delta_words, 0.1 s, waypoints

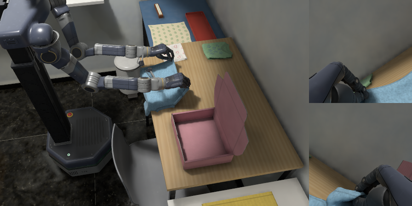R 154 1043 972, 68 72 17, 71 -70 12, 0, tips 15 38 125, 24 50 125, 7 51 127, -10 43 56, -22 42 51. L 82 1060 1191, 69 72 6, -71 70 -12, 0, tips 13 -48 122, 22 -41 122, 6 -53 127, -10 -43 56, -22 -42 51. Base. Camera 1996, -1 78 63, 100 1 0

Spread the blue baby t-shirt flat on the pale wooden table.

R left 1 up 1 tipaway 0 open 1t506546472i494481489m496476483r500499501l501499501 L left 1 up 1 tipaway 0 open 1t508465477i493514491m498524484r500500500l500500500 B558500499
